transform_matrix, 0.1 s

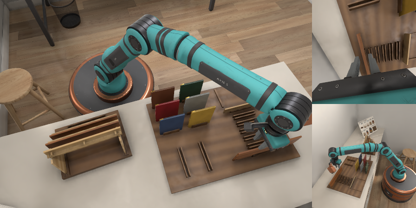R 901 299 149, 0 -1 -100, -97 22 0, 26. Base. Camera 998 -154 930, -45 23 -86, 47 88 -1
matrix: -0.222 -0.975 -0.001 0.901 -0.975 0.222 -0.006 0.299 0.006 0.000 -1.000 0.149; gripper: 0.026
base: 0.000 0.000 0.000

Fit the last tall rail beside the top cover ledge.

matrix: -0.221 -0.975 0.002 0.914 -0.975 0.221 -0.002 0.322 0.002 -0.002 -1.000 0.124
